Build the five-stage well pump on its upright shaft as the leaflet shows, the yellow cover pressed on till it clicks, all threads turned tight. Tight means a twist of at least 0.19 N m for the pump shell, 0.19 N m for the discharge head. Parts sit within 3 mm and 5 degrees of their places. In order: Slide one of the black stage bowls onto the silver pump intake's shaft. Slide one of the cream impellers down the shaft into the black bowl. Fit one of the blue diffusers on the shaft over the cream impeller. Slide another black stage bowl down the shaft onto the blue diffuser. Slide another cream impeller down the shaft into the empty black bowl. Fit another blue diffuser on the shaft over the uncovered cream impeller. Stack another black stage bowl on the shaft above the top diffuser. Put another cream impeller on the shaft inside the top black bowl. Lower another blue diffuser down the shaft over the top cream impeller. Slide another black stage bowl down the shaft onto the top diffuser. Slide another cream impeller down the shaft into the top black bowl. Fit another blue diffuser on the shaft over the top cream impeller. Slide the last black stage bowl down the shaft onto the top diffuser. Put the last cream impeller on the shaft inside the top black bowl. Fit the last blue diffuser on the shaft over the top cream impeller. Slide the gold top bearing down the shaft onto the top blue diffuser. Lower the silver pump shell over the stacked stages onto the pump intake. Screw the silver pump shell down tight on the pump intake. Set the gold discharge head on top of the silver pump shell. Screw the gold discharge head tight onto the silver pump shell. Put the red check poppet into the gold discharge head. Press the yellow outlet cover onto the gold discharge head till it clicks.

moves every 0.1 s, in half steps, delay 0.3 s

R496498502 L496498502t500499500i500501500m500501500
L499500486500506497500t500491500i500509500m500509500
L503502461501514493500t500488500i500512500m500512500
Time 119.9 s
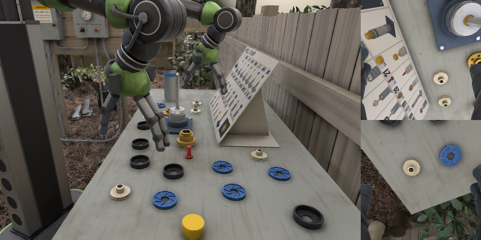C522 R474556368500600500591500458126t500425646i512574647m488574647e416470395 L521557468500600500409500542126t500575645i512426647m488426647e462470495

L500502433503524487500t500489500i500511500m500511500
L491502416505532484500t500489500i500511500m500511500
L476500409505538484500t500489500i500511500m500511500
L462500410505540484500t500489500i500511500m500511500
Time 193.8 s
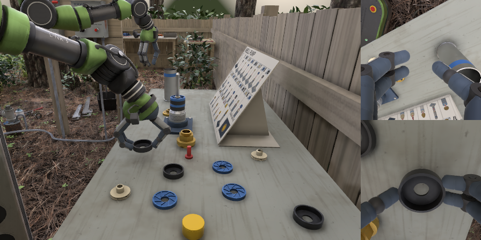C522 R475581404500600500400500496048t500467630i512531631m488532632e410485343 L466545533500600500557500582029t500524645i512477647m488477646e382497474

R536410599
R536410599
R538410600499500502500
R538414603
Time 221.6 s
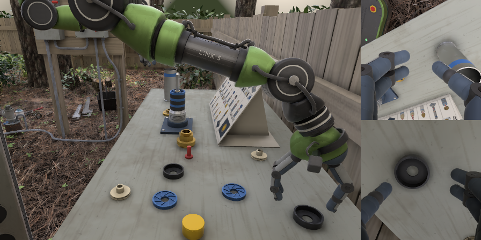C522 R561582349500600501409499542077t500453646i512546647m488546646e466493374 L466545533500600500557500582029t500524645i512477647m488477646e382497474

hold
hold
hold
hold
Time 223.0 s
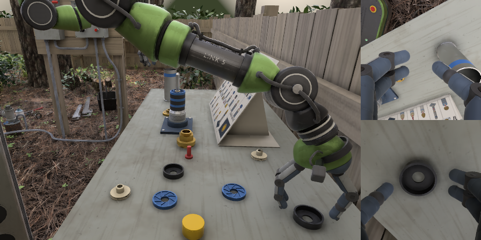C522 R562585348500600500410500543070t500456644i512543645m488542644e470492372 L466545533500600500557500582029t500524645i512477647m488477646e382497474

R497510500t500505493i500496493m500495493
Rt500505494i500495494m500495495
Rt500505497i500495496m500496498
Rt500499500i500495498m500501500
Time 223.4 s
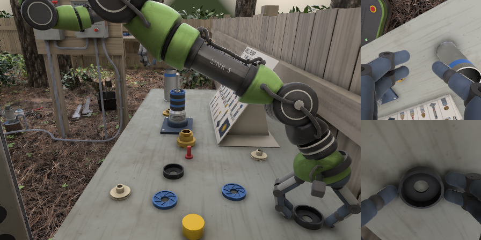C522 R563591347500600500410500543056t500463635i512537637m488535635e475490371 L466545533500600500557500582029t500524645i512477647m488477646e382497474

Rt500501500i500500501m500500499
R497494500t500503499i500499500m500498499
R496482502t500507497i500498499m500496499
R494466508i500496499
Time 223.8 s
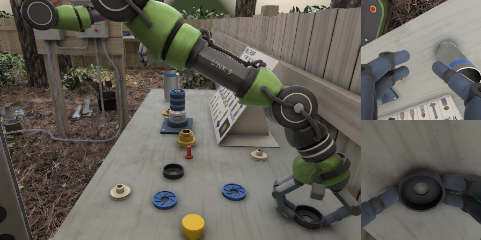C522 R563592347500600500409500542049t500466630i512532631m488532631e475489371 L466545533500600500557500582029t500524645i512477647m488477646e382497474

R483454527m500496499
R471448549i500495498m500495499
R455446574
R446446592500498500500
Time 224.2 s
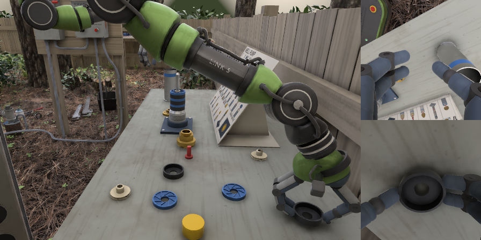C522 R562590347500600500409500542047t500468629i512532631m488532631e473490372 L466545533500600500557500582029t500524645i512477647m488477646e382497474

R439448605
R438450609
R436454611502498501500
R436454611
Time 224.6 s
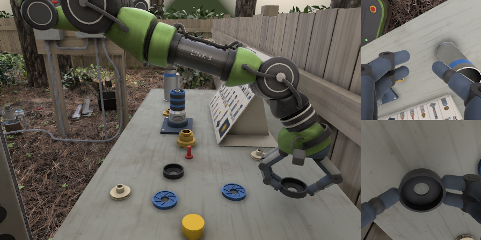C522 R556581358500600500409500542047t500468629i512531631m488532631e459495377 L466545533500600500557500582029t500524645i512477647m488477646e382497474

R436456611502498501500
R438456609502498501500
R438456609
R438456609502498501500
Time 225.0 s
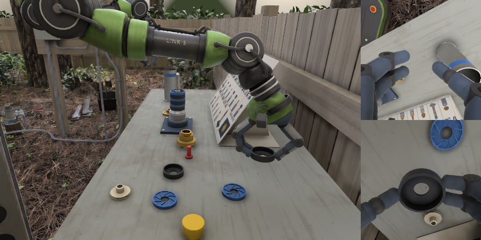C522 R545572378500600500409500541047t500468629i512531631m488532631e445497380 L466545533500600500557500582029t500524645i512477647m488477646e382497474

R436454611
R438454609502498501500
R438452609
R439452607502496501500
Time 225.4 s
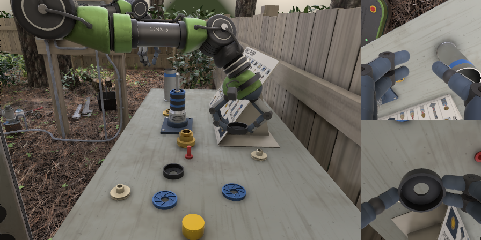C522 R534565397500600500408500540047t500468629i512531631m488532631e436497379 L466545533500600500557500582029t500524645i512477647m488477646e382497474

R438450609
R438450609
R438450609503498503500
R439450610
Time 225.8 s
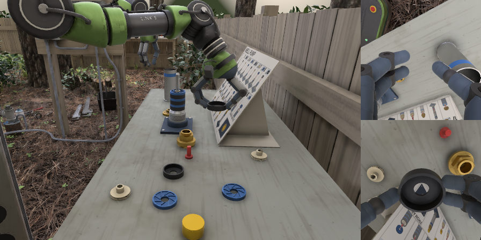C522 R524556416500600500408500539047t500468629i512531631m488532631e434497377 L466545533500600500557500582029t500524645i512477647m488477646e382497474

R439452610
R439454610502498501500
R439458607
R441464602502498501500
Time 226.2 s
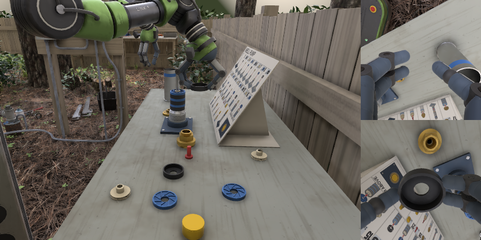C522 R513548435500600501407500538047t500468629i512531631m488532631e438497378 L466545533500600500557500582029t500524645i512477647m488477646e382497474

R452476585502498501500
R463490565
R477498538
hold
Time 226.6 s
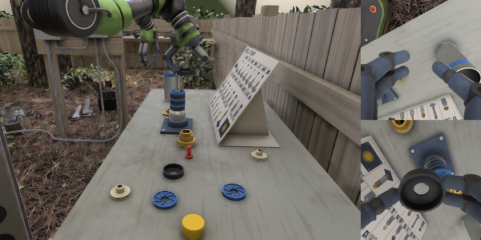C522 R502540454500600501407500537047t500468629i512531631m488532631e443497386 L466545533500600500557500582029t500524645i512477647m488477646e382497474

hold
hold
hold
hold
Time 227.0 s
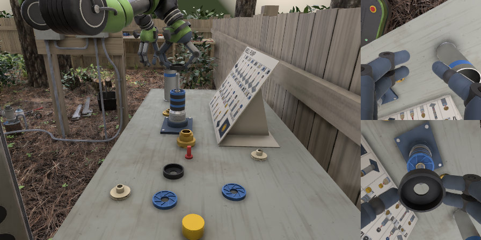C522 R497539463500600502407499537047t500468629i512531631m488532631e444496392 L466545533500600500557500582029t500524645i512477647m488477646e382497474

hold
R498500496
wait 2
R500498497
hold
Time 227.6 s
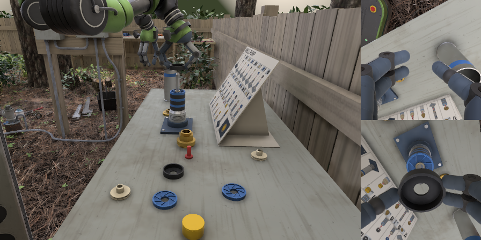C522 R497539463499600502407499537047t500468629i512531631m488532631e444496391 L466545533500600500557500582029t500524645i512477647m488477646e382497474

hold
R500508500500500503500
R500520500
R500536500
R498550499
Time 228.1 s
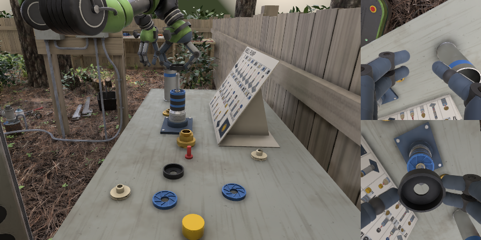C522 R497539463499600502407499537047t500468629i512531631m488532631e444496391 L466545533500600500557500582029t500524645i512477647m488477646e382497474

R498572499
R497586497
R498576496
R500550497
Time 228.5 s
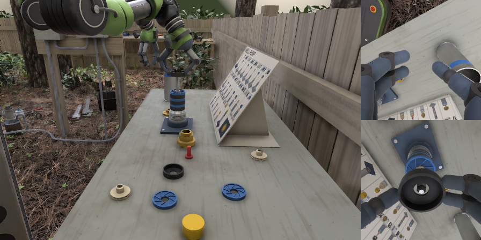C522 R498546463498600502407498537047t500468629i512531631m488532631e444496391 L466545533500600500557500582029t500524645i512477647m488477646e382497474

hold
R498508499
hold
hold
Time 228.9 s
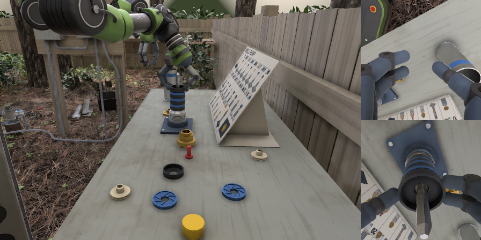C522 R498558463498600502407498537047t500468629i512531631m488532631e444497391 L466545533500600500557500582029t500524645i512477647m488477646e382497474

hold
R498500499t500502500i500498500m500498500
R498498499t500500501i500500501m500500501
Rt500499502i500501501m500502502
R498492499t500497504i500503503m500503504
R498468499t500496505i500504505m500504505
R498438499t500496506i500505506m500504505
R497406495500498500500m500503504
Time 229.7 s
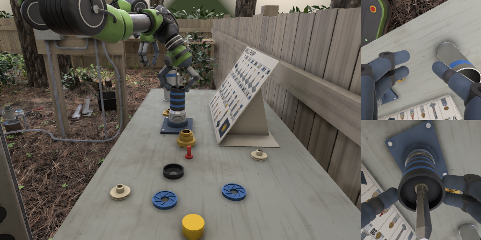C522 R498558463498600502407498537049t500466630i512532631m488532631e444497391 L466545533500600500557500582029t500524645i512477647m488477646e382497474

R496390486
R500410459500494500500
R507450431500490500500
R525502409500490500500
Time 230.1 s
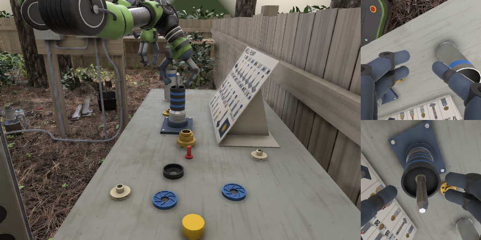C522 R497550463498600502407498536059t500462637i512537637m488537637e444497391 L466545533500600500557500582029t500524645i512477647m488477646e382497474

R542540400500490500500
R559558398501492498500
R569562402500494497500
R577558405500494497500
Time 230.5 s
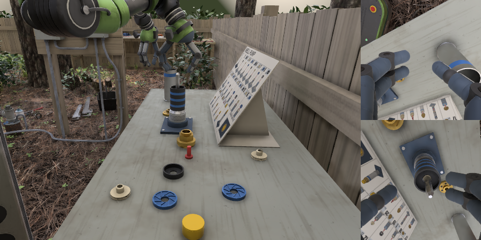C522 R499539454498600502405498532060t500461637i512538638m488538638e441497384 L466545533500600499557500582029t500524645i512477647m488477646e382497474

R584552409
R590548414500496497500
R595546417500494497500
R601546422500494497500
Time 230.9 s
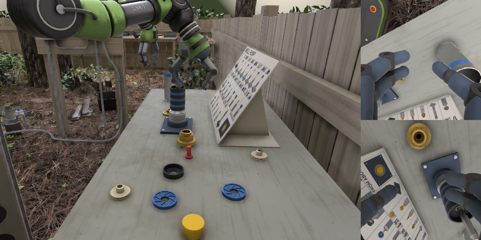C522 R511549436498600502404498528060t500461637i512538638m488538638e436497377 L466545533500600500557500582029t500524645i512477647m488477646e382497474

R604546425500494497500
R607548432498494496500
R607554440498492496500
R604564451497492497500
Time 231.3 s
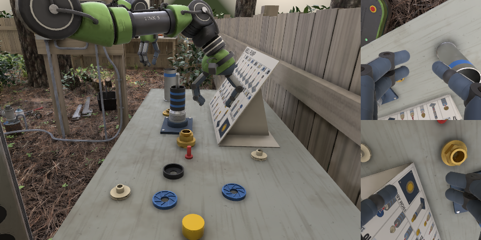C522 R527558422498600502403498524060t500461637i512538638m488538638e438497379 L466545533500600500557500582029t500524645i512477647m488477646e382497474

R598572461497490497500
R578576473497492497500
R554570484497494497500
R525548495
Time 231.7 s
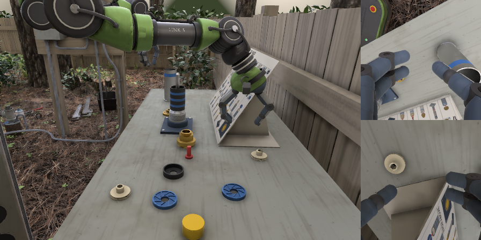C522 R546568411499600502402499520060t500461637i512538638m488538638e449497384 L466545533500600500557500582029t500524645i512477647m488477646e382497474

R508522499
hold
hold
hold
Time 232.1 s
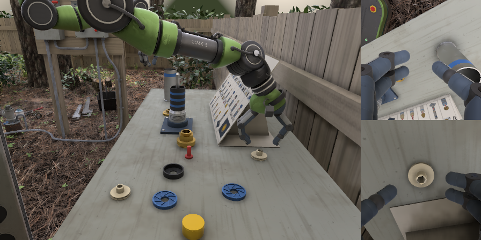C522 R557580407499600500401499516059t500461637i512538638m488538638e462494387 L466545533500600500557500582029t500524645i512477647m488477646e382497474

hold
hold
R500498500
hold
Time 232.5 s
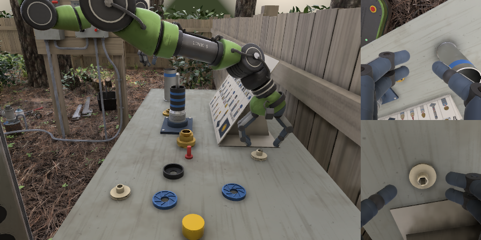C522 R557581407500600500401500516059t500461637i512538638m488538638e462494387 L466545533500600500557500582029t500524645i512477647m488477646e382497474

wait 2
R497510500t500505493i500495493m500495493
R496520502
R496526502t500504494i500495495m500495494
R497526503t500504497i500495498m500495497
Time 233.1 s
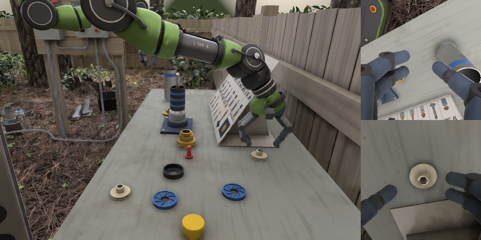C522 R557581408500600500401500516059t500461637i512538638m488538638e463494387 L466545533500600500557500582029t500524645i512477647m488477646e382497474

R497522503t500504499i500495499m500495499
R496520502t500504499m500495499
R497516500t500505500i500495500m500495500
R497514500t500505500i500495500m500495500
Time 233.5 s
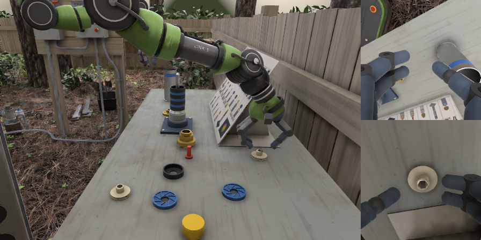C522 R557585408500600500401500516047t500467630i512531631m488531631e464493388 L466545533500600500557500582029t500524645i512477647m488477646e382497474

R498510499t500505500i500495500m500495500
R498508499t500505500i500495500m500495500
R498504499t500505500i500495500m500495500
R498502499t500505500i500495500m500495500
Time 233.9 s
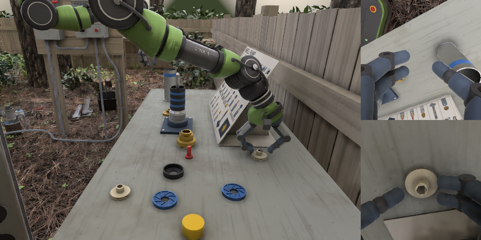C522 R557589408500600500401500516035t500473630i512525631m488525630e466493388 L466545533500600500557500582029t500524645i512477647m488477646e382497474

R497502500t500505500i500495500m500495500
R497502500t500505500i500495500m500495500
R497502500t500505500i500495500m500495500
Rt500505500i500495500m500495500
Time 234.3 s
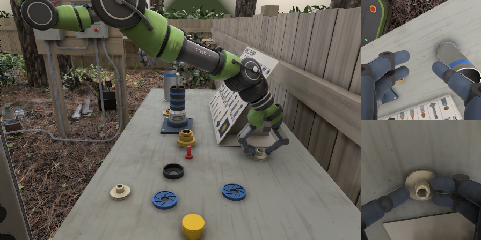C522 R557590408500600500401500516024t500479630i512520631m488519630e467493388 L466545533500600500557500582029t500524645i512477647m488477646e382497474

Rt500505500i500495500m500495500
Rt500499500i500499500m500495500
Rt500501499i500499499m500499499
R498498499t500504498i500497498m500498499
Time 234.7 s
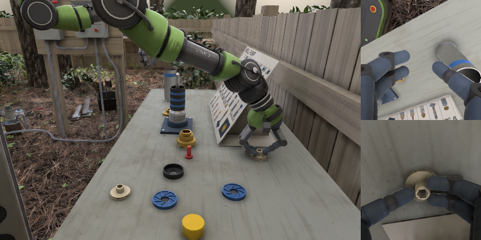C522 R557590408500600500401500516012t500485629i512514631m488514630e467492389 L466545533500600500557500582029t500524645i512477647m488477646e382497474

R498484499t500506497i500496498m500498498
R494466498
R478448498
R458434497
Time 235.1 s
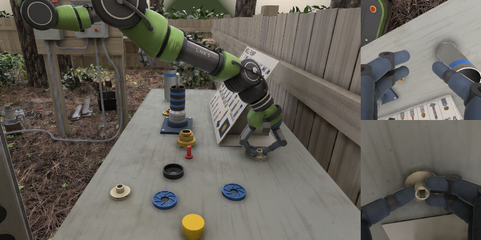C522 R557590408500600500401500516010t500485629i512513631m488512631e467492389 L466545533500600500557500582029t500524645i512477647m488477646e382497474

R432424501m500497498
R413418509m500496498
R404418523i500495497
R403420537t500505498i500494497
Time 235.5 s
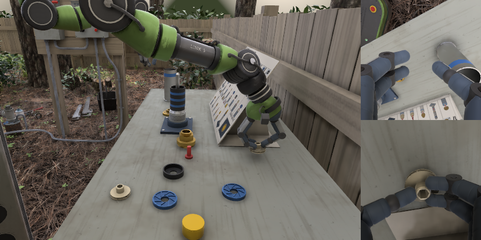C522 R555585408500600500401500516009t500487629i512514631m488512631e460495386 L466545533500600500557500582029t500524645i512477647m488477646e382497474

R408426557502502501500
R415430573m500495497
R427434587
R436438598
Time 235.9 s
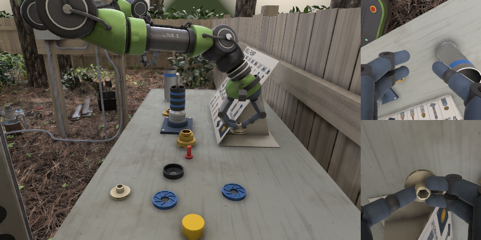C522 R539569411501600500401501516009t500487629i512514631m488512631e443497381 L466545533500600500557500582029t500524645i512477647m488477646e382497474

R441440604499502502500
R446442608
R446444611
R446446611502502501500
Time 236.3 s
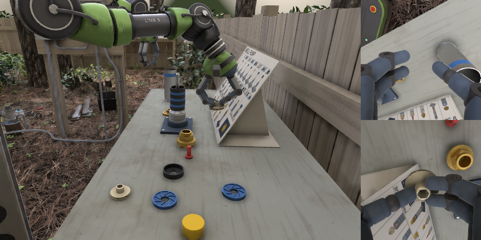C522 R525557425500600500401500517009t500487629i512514631m488512631e437497378 L466545533500600500557500582029t500524645i512477647m488477646e382497474

R443446608
R440446606
R438448599
R437452591499502502500
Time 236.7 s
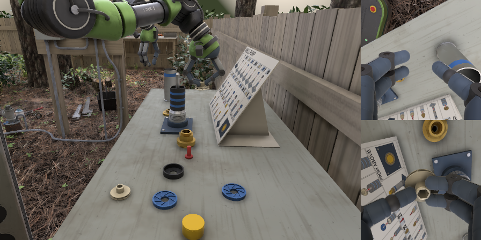C522 R516547444500600499402501518009t500487629i512514631m488512631e442497383 L466545533500600500557500582029t500524645i512477647m488477646e382497474

R444466573t500504499i500495497m500496498
R452478556t500503499
R469490532
hold
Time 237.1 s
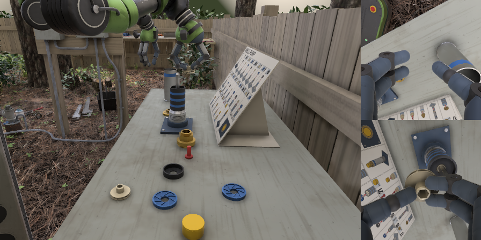C522 R505539462500600499402500519009t500487629i512514631m488512631e446496392 L466545533500600500557500582029t500524645i512477647m488477646e382497474

hold
hold
hold
hold
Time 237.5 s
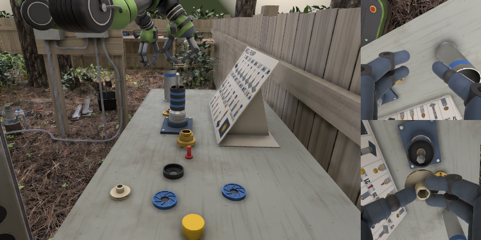C522 R499536470500600499402500520009t500487629i512513631m488512631e446495397 L466545533500600500557500582029t500524645i512477647m488477646e382497474

hold
R498500496
hold
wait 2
R497504482502496504500
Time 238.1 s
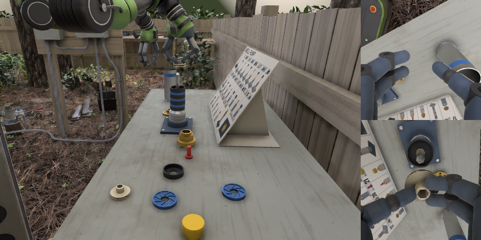C522 R499536470500600499402500520009t500487629i512513631m488512631e446495397 L466545533500600500557500582029t500524645i512477647m488477646e382497474

R492508468502494507500
R491512460504494508500
R492512465502494507500
R496514476
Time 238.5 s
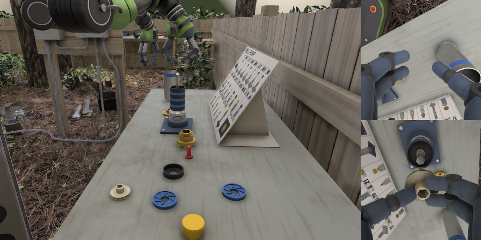C522 R499536469499600499402499519009t500487629i512513631m488512631e446496396 L466545533500600500557500582029t500524645i512477647m488477646e382497474

R498514490
R498518496
R498520499
R498520499
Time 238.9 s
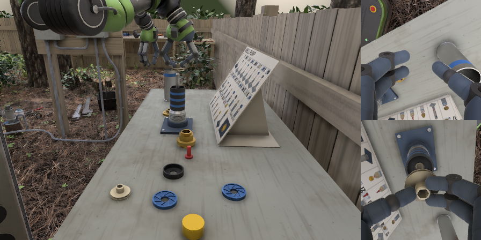C522 R498538463495600500401495515009t500487629i512513631m488512631e444497390 L466545533500600500557500582029t500524645i512477647m488477646e382497474

R498518499
hold
R500506497
hold
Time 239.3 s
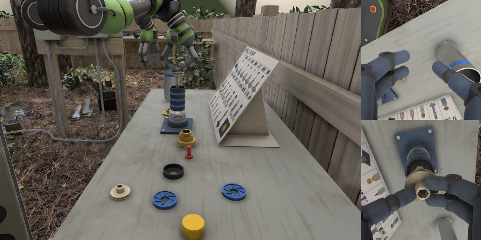C522 R498542463495600500401495515009t500487629i512513631m488512631e444497390 L466545533500600500557500582029t500524645i512477647m488477646e382497474

hold
hold
R498520499
R498540499
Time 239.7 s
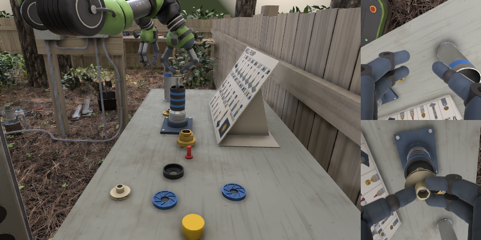C522 R498544463495600500401495515009t500487629i512513631m488512631e444497389 L466545533500600500557500582029t500524645i512477647m488477646e382497474

R500554497
R500556497500502500500
R500544497
R498532499500498500500m500495497
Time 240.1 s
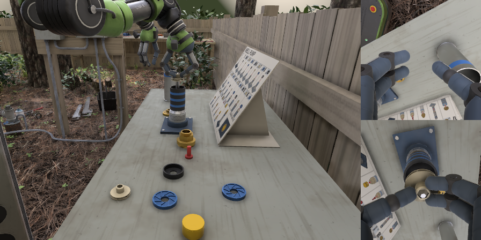C522 R498548463495600500401495515009t500487629i512513631m488512631e444497389 L466545533500600500557500582029t500524645i512477647m488477646e382497474

R498516499500486500500
R498506499501474498500t500502500m500496497
R498500499501476498500i500496498
hold
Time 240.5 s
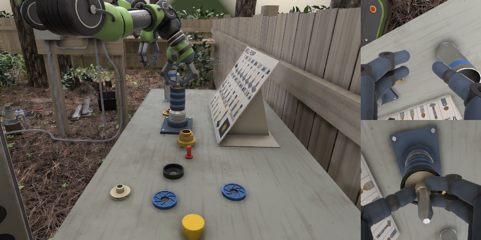C522 R498556463494600500401495515009t500487629i512513631m488512631e444497389 L466545533500600500557500582029t500524645i512477647m488477646e382497474

Rt500503499i500495498
Rt500504498i500495497m500495497
Rt500505498i500494497
Rt500503499i500496498m500496498
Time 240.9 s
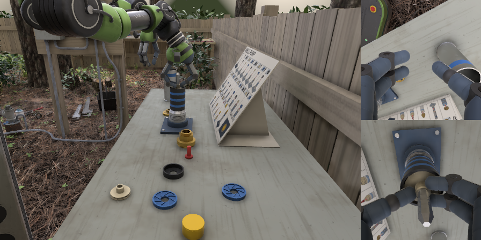C522 R498556463495600499400495503009t500486629i512513631m488512630e443497388 L466545533500600500557500582029t500524645i512477647m488477646e382497474

Rt500501499i500498499m500499499
R500498497t500499500i500501500m500501500
Rt500498500i500502500m500503500
R498494496t500496500i500504500m500504500
R497478485t500495500i500505500m500505500
R498466468500502500500t500488500i500511500m500513500
R499478432500506500500t500482504i500518504m500519504
R502506399498510499500t500477515i500524515m500524515
R510532377498514499500t500481515i500516513m500516514
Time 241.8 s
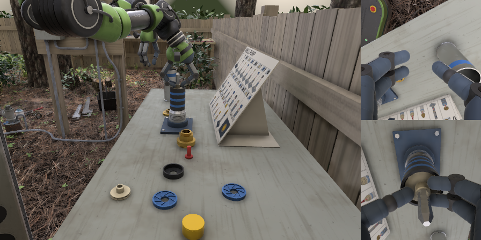C522 R498555463495600499400495503017t500483629i512517631m488516630e442497387 L466545533500600500557500582029t500524645i512477647m488477646e382497474

R519542371498514499500
R531546373498514499500i500504503m500504503
R541546376500514497500m500503502
R550546381500514497500
